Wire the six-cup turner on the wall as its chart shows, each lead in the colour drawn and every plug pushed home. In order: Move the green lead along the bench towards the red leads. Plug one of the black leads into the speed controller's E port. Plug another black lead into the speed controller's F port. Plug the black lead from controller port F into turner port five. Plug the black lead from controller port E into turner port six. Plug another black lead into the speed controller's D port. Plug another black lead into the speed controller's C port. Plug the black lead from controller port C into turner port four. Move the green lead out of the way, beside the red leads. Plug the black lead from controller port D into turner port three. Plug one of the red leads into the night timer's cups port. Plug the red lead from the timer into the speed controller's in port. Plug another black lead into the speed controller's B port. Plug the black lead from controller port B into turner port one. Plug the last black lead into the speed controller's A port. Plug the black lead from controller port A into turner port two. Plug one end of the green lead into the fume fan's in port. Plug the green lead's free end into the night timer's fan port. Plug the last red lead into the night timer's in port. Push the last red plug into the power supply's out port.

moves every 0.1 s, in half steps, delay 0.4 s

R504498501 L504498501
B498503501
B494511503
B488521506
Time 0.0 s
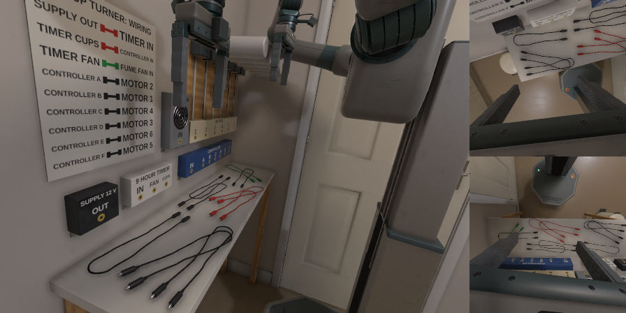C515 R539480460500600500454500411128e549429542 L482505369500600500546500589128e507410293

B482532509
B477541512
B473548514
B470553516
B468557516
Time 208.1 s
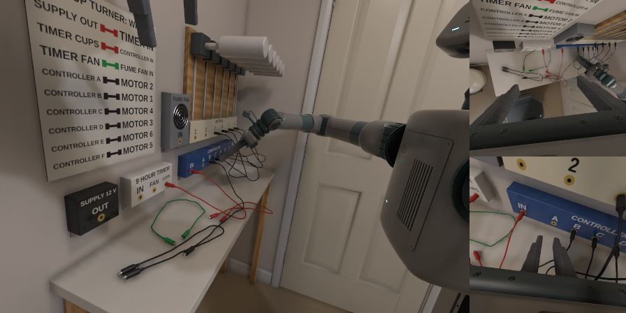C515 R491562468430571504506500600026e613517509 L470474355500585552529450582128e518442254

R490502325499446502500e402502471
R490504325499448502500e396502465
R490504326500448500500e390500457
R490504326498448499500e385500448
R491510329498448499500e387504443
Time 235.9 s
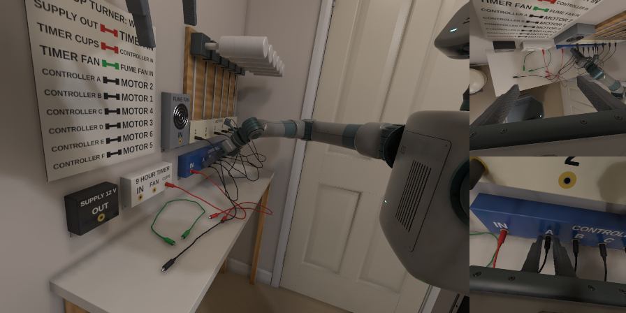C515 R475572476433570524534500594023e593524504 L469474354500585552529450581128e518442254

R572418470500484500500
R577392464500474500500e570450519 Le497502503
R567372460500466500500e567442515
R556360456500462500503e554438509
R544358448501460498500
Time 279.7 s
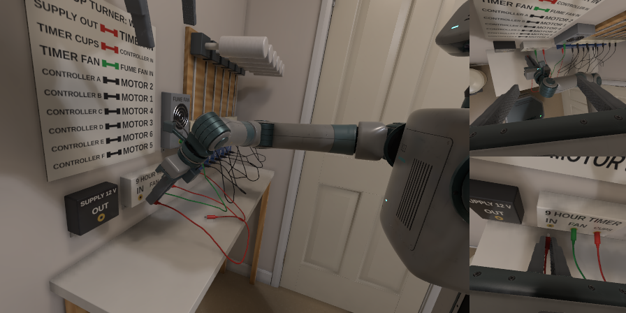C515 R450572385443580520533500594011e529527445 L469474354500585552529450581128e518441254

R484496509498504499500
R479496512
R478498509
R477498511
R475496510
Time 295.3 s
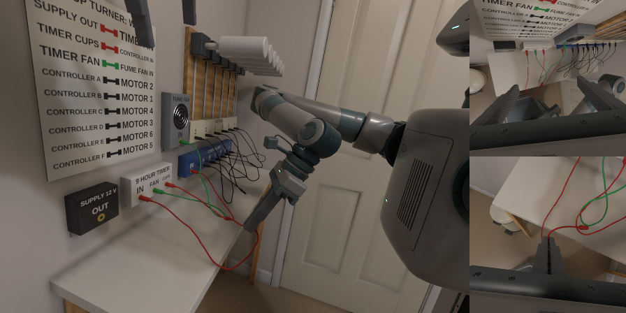C515 R516574364453588502505500600003e530496443 L469474354500585552529450581128e518441254

hold
Re497532508
Re495562509
Re493588513
Re495594509
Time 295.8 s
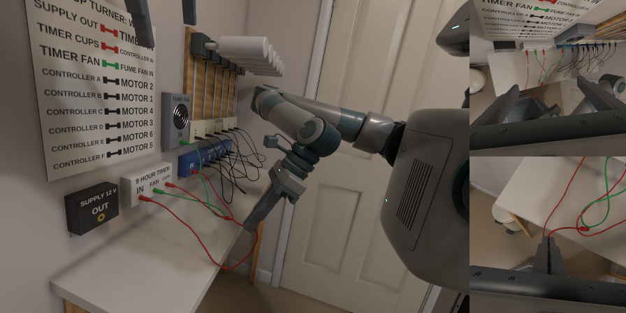C515 R515573364453588501503501600003e530496444 L469474354500585552529450581128e518441254

Re494600504
Re498598499
Re500598494
Re502582494
hold
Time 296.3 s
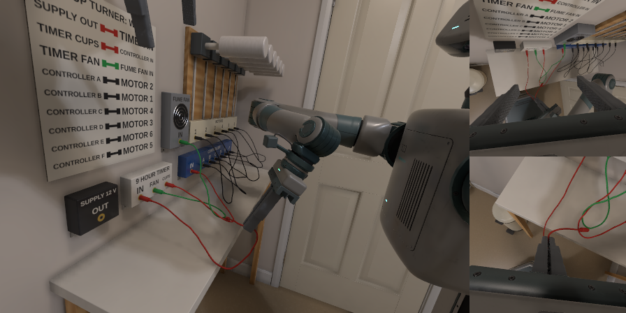C515 R515573364453588501503501600003e529508445 L469474354500585552529450581128e518441254

hold
hold
hold
R500490517e509474522
R497482537500498500500e520444550
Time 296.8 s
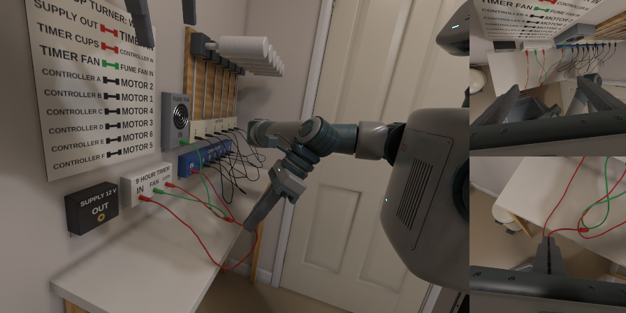C515 R515573364453588501503501600002e528526444 L469474354500585552529450581128e518441254

R494472559e536414579 Le496500505
R493466574e548416591
R490462581500498500500e557440597
R489462583500496500500e564462595
R489462585e570474597
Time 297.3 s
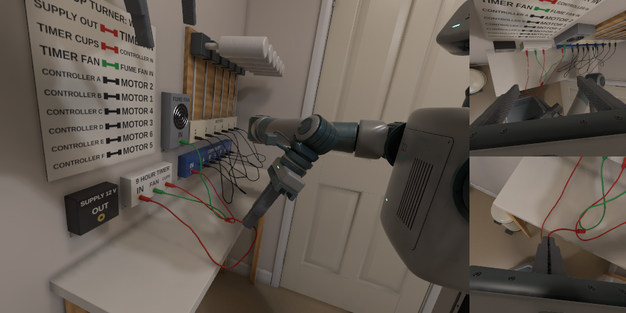C515 R514571368453588501502500600002e531519450 L469474354500585552529450581128e518441253

R489462585
R489460585500498500500
R487460584
R485462584
R485462584
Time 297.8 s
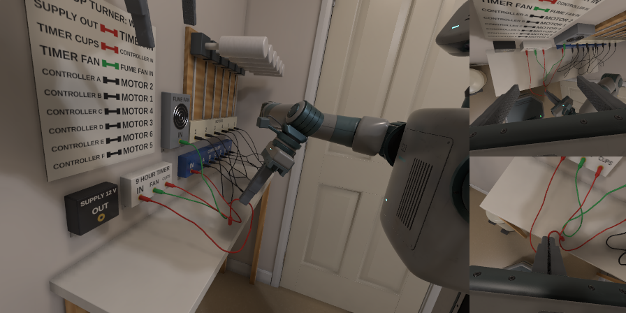C515 R512565384453588500500500600002e541510466 L469474354500585552529450581128e518441254

R484466579
R488468570
R490474558
R492480546
R494486528
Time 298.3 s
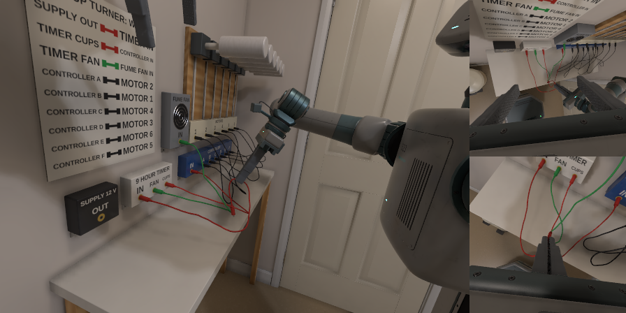C515 R509557402453588499500501600002e556507483 L469474354500585552529450581128e518441254

hold
hold
hold
hold
hold
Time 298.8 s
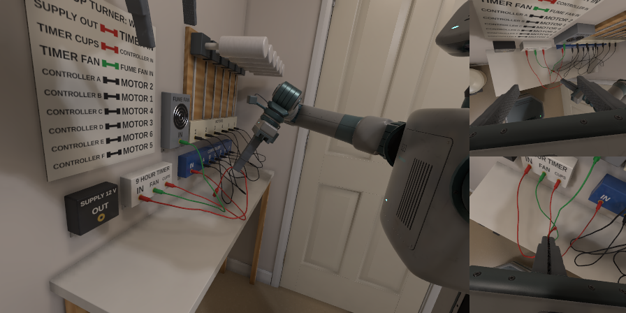C515 R506553412453588499500501600002e566506491 L469474354500585552529450581128e518441254

hold
hold
hold
hold
hold
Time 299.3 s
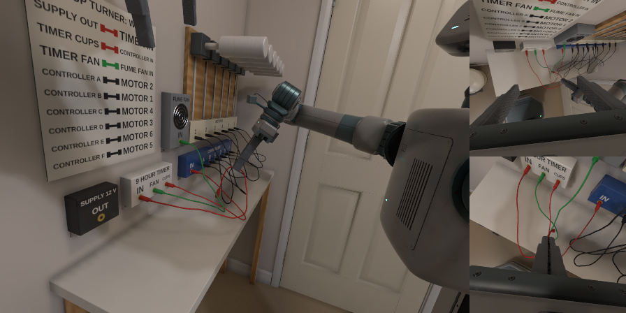C515 R506552412453588500500500600002e567506491 L469474354500585552529450581128e518441254

R517494487500494500500e502492501
R535490474500486500500
R552482455499478502500
R558478438499474502500
R543480415499472502500
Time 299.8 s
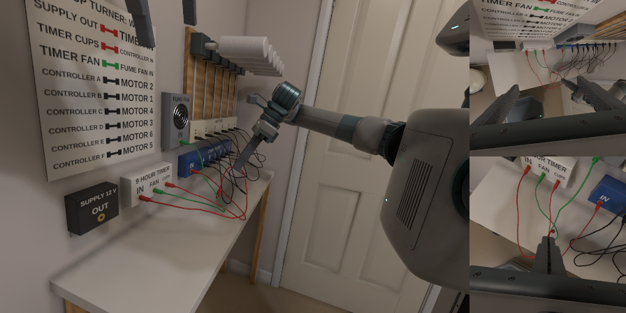C515 R506552412453588500500500600002e567506491 L469474354500585552529450581128e518441254

R522482397500474500500e434476447
R495488388499480502500e417478428
R477490386499484502500
R466494386499486504500
R459494388499488504500
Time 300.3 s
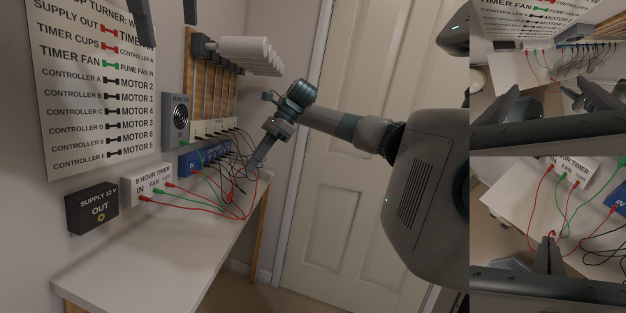C515 R515549401453588492484500599002e565502489 L470474354500585552529450581128e518441254

R450500395499490504500
R441506405497492503500e438508418
R427514419
R416518432
R408524444499502502500
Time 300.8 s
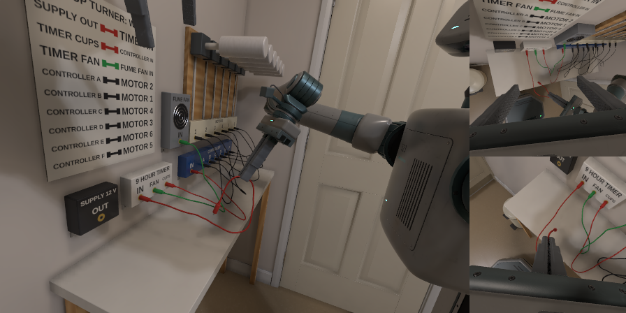C515 R509548377453587487473500596002e546499472 L469474354500585552529450581128e518441254

R403526451
R402528452499504502500
R401530456499504502500
R405532462499506502500
R413534469499508502500
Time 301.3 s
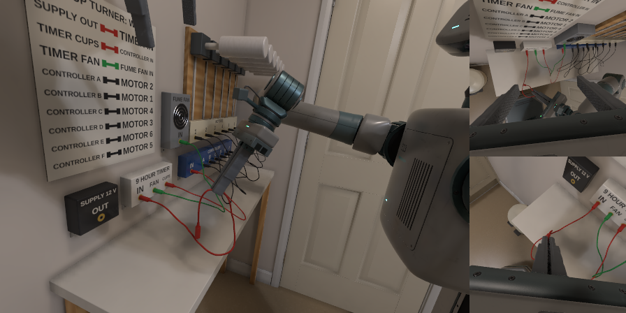C515 R492551361453587485471501596002e535501456 L469474354500585552529450581128e518441254

R426538480500510500500
R438538489501512498500
R454536498501512498500
R467536503501512498500
R485540505501510498500
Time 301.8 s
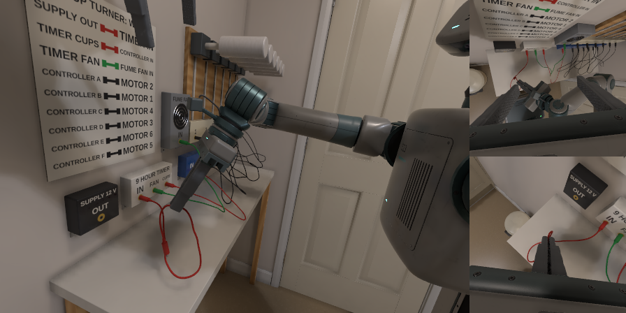C515 R472559352453587487474501597002e528507443 L469474354500585552529450581128e518441254

R503550503500510500500
R520560503500510500500e498534499
R533566503500510500500e500534500
R543566505501508498500
R547564504501508498500
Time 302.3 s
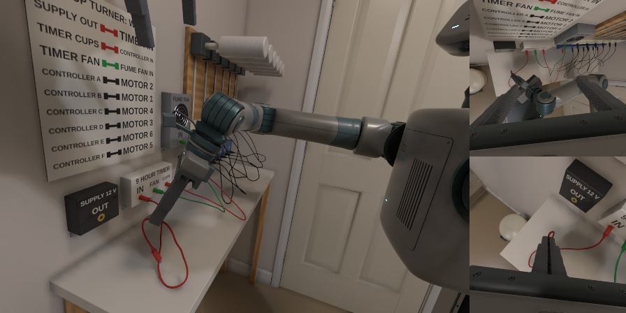C515 R464567351454588491483500598002e525512436 L469474354500585552529450581128e518441254

R550564503501508498500
R550566503501510498500
R544568503501510498500
R539566503499508497500
R528560504498506499500
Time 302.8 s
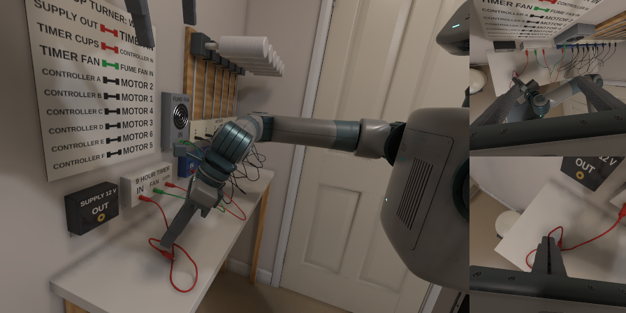C515 R471581352454588495489500599002e525519437 L469474354500585552529450581128e518441254

R522548504500506500500
R512530502
R508512501500502500515
R504502501
hold
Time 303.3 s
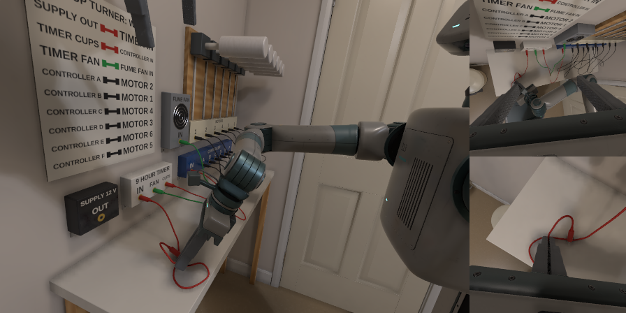C515 R479595352454589497495501600003e526529437 L469474354500585552529450581128e518441254

hold
R502494501
R502470501500500506500
R502446501500500513500
R504432501500500517500e497462508
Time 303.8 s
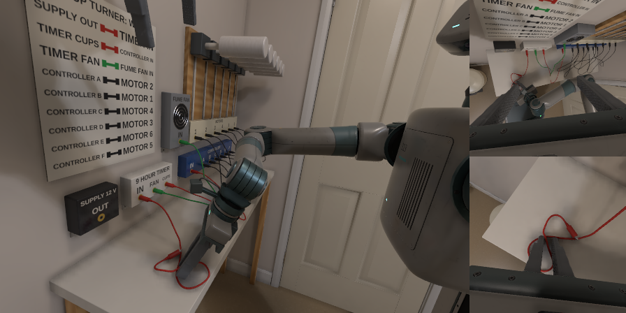C515 R479598352454589498496501600018e526532437 L469474354500585552529450581128e518441254

R504438501498500516500e498462506
R504458501e499474504
Re501490504
hold
hold
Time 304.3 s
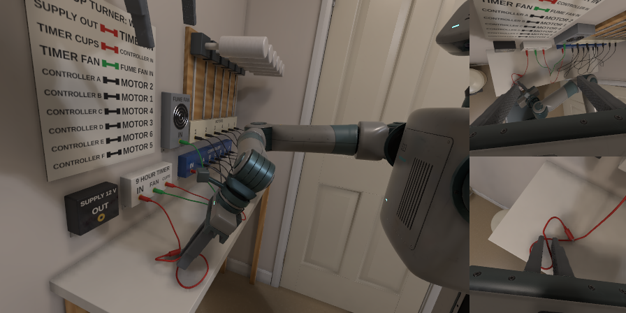C515 R480590352448586498496500600018e526528437 L469474354500585552529450581128e518441254

hold
hold
R504498501502500501491
R502498501502500501491
R502498501500500500495
hold
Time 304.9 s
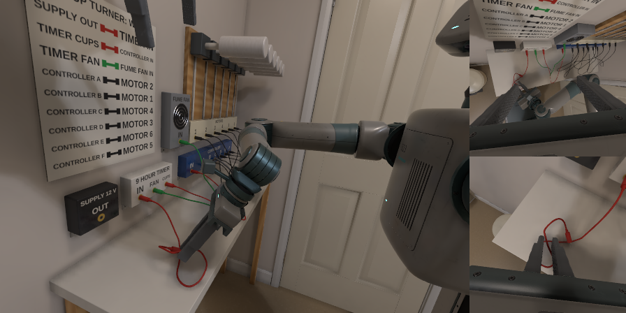C515 R480586352446584497496501600018e526525438 L469474354500585552529450581128e518441254

hold
hold
hold
hold
hold
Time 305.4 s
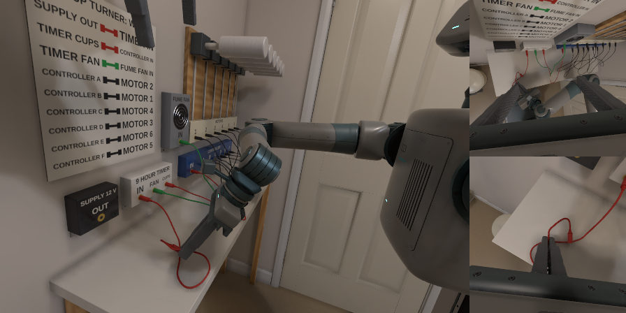C515 R480586352446584498496500600003e526525438 L469474354500585552529450581128e518441254

hold
hold
R503498503
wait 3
R495478496500500506500
R486456491500500513500
R476430485500500519500
R464418481499500521500
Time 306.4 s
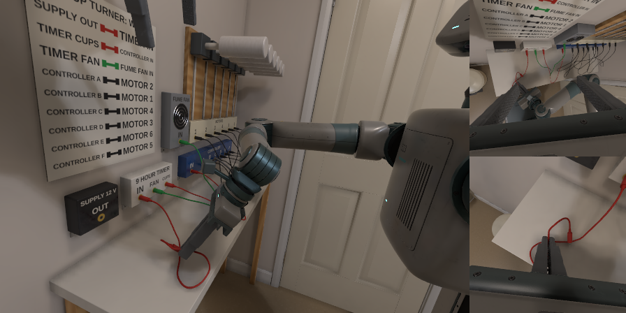C515 R480586353446584497496501600003e526525438 L469474354500585552529450581128e518441254

R445420481500502523500
R426434482500504523500
R411458487500506519500e491484471
R402478490498506516500e492496469
R398494493499508515500e492504469
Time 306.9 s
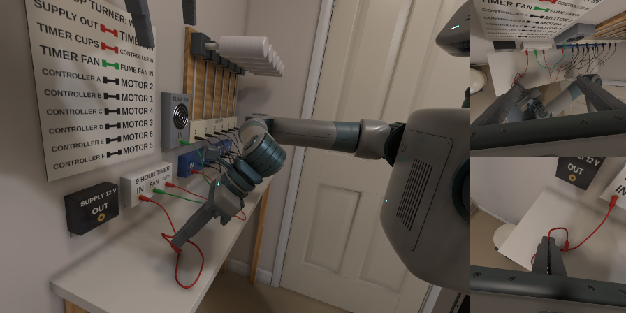C515 R473574349436577497496500600003e525519435 L469474354500585552529450581128e518441254

R403508493500506513500
R417526494500506511500
R436540494499504508500
R458548498
R479546499
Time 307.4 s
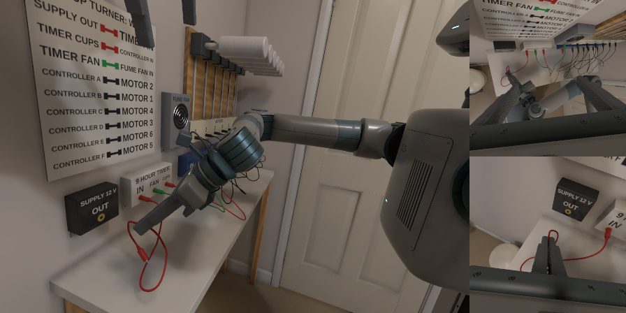C515 R455569347429570501501500600003e523517430 L469474354500585552529450581128e518441254

R510536495500502500500
R536528489499504496500
R557526484498506493500
R566526481499508491500
R571526481500508489500e497512478
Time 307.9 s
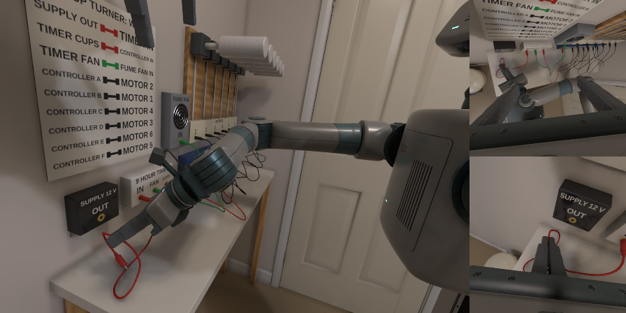C515 R444578346426567502503500600003e522523424 L469474354500585552529450581128e518441254

R573528479500508487500
R571528479500510487500
R571530479498510487500
R569534480499510485500
R566536481497508484500
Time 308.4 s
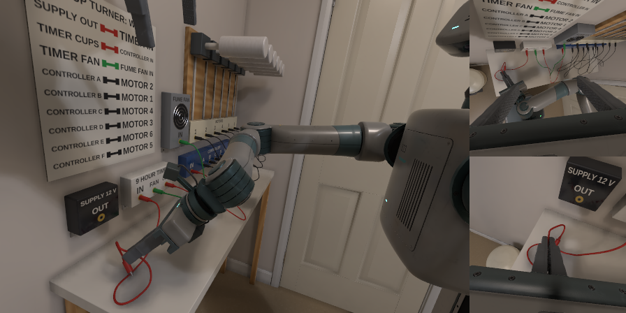C515 R455584342430571505508501600003e522527422 L469474354500585552529450581128e518441254

R559538483497508484500
R546534489498506487500
R530524494499504491500
R516512497
hold
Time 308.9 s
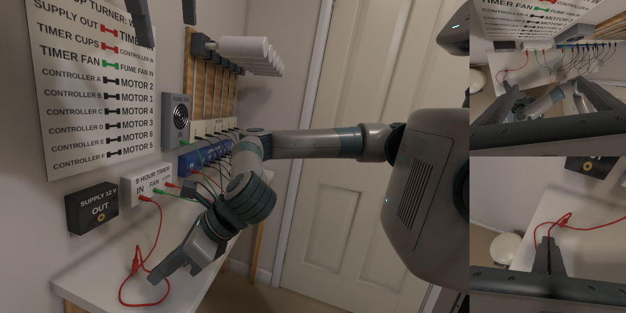C515 R469591338438578509514501599003e521532416 L469474354500585552529450581128e518441254

hold
hold
hold
hold
hold
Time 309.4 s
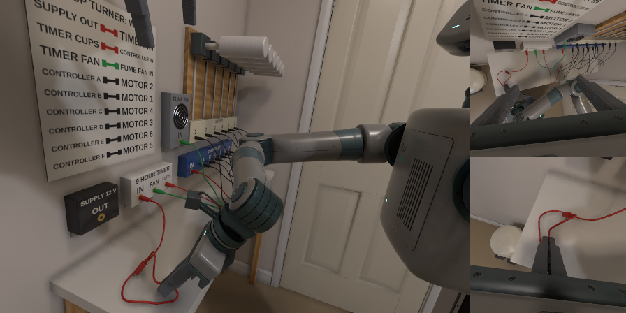C515 R474595337442581510517500599003e522535414 L469474354500585552529450581128e518441254

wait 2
R532498499
R562500499
R578502496
R571502498e500504494
R547500500e500502494
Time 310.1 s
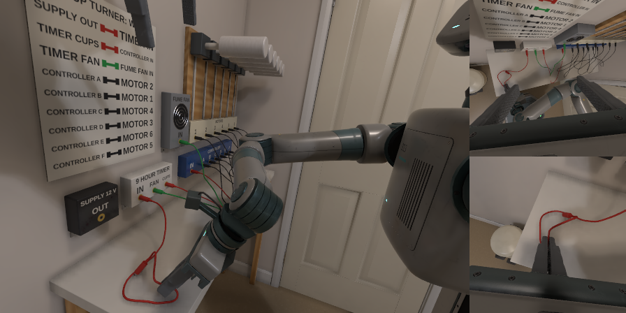C515 R474595337442581509517500599003e522535414 L469474354500585552529450581128e518441254

R525498501501502498513
hold
hold
R502498501500500500500
R502494501
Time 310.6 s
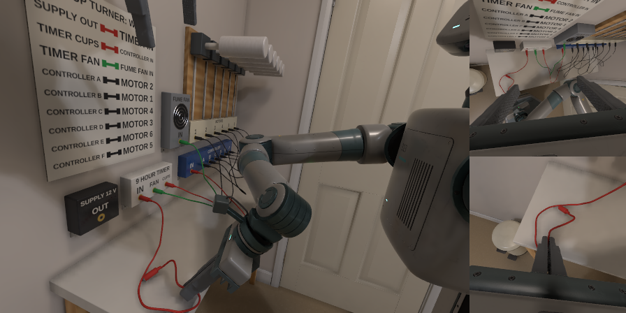C515 R486595336441581509517501599003e522537414 L469474354500585552529450581128e518441254

R507474498e496478501
R513452498e490440499
R516442497e489432494
R515446499e492444497
R513466500
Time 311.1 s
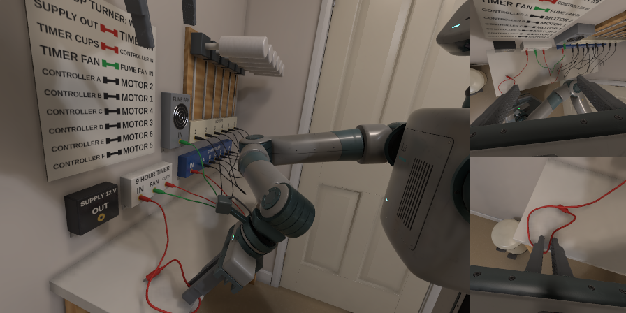C515 R487595336442581510517500599016e522537414 L469474354500585552529450581128e518441254

hold
R503494503
hold
hold
hold
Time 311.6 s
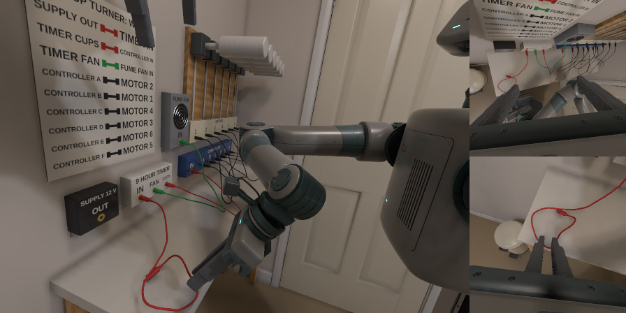C515 R489586335442581510517500599016e520526413 L469474354500585552529450581128e518441254

hold
hold
R493496513499486497516
R484496526499474496500
R477494541499462491500
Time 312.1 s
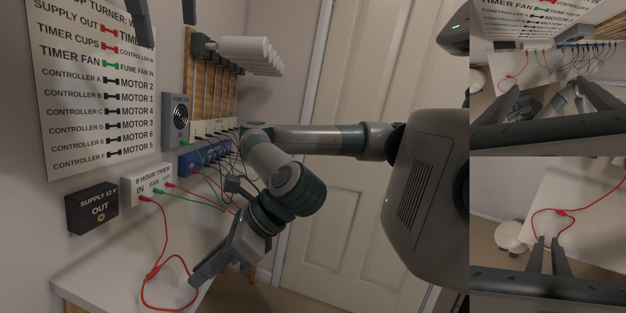C515 R489586335442581510517500599016e520526413 L469474354500585552529450581128e518441254

R476494544499458491500
R473494546500456489500
R474494542501456492500
R474494542501456490500
R474494544501456490500
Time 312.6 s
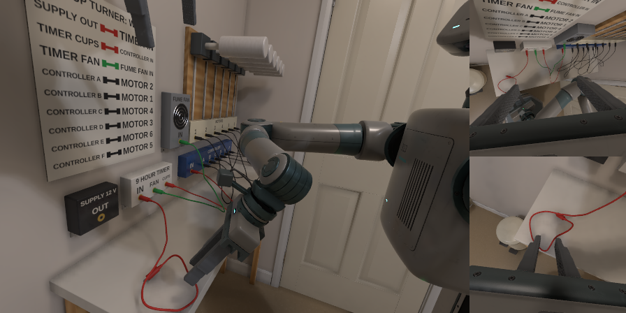C515 R486585341445583500499500600032e522524425 L469474354500585552529450581128e518441254

R473494546501456490500e528480571
R470496542501456492500
R463506527502462494500
R450520508502472494500
R445532489501482496500
